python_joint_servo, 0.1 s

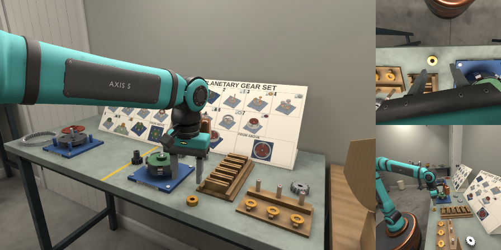R joints 15 -5 109 0 76 -26, 580 -143 76, 0 0 -100, -19 98 0, 56. Camera 104 -405 406, 83 45 -32, 47 -88 -1
arm.servo_j([0.270, -0.087, 1.895, 0.003, 1.333, -0.459])
arm.gripper.move(0.056)

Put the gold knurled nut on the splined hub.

arm.servo_j([0.306, -0.079, 1.934, 0.003, 1.288, -0.652])
